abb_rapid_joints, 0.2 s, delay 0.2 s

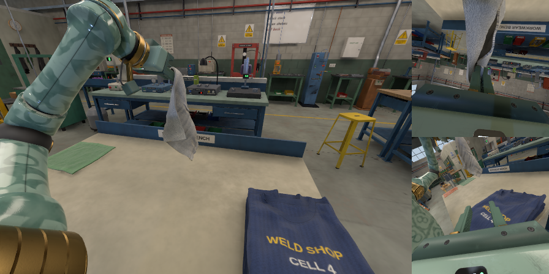R joints 72 50 -57 105 153 -56 -38, 504 -72 1037, 0 99 -17, 98 -3 -18, 39. L joints 140 88 -77 116 110 -106 -112, 468 485 1247, 84 18 -51, -21 98 1, 3. Torso joints 238. Base. Head 45 26. Camera 175 65 1304, 64 63 -44, 70 -71 0
T_ROB_R: MoveAbsJ [71.7,50.4,-57.3,105.2,152.6,-55.9,-38.1], vmax, fine, tool0;
T_ROB_R: g_MoveTo 39.1;
T_ROB_L: MoveAbsJ [140.2,88.4,-77.1,115.8,110.1,-106.4,-112.4], vmax, fine, tool0;
T_ROB_L: g_MoveTo 3.0;
Set_torso [238.1];
Set_base [0.0,0.0,0.0];
Set_head [44.7,25.8];

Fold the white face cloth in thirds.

T_ROB_R: MoveAbsJ [71.7,50.3,-57.4,105.2,152.5,-55.8,-38.1], vmax, fine, tool0;
T_ROB_L: MoveAbsJ [139.2,86.2,-77.4,115.6,109.2,-105.5,-111.3], vmax, fine, tool0;
T_ROB_L: g_MoveTo 1.2;
Set_base [-2.9,4.8,0.7];
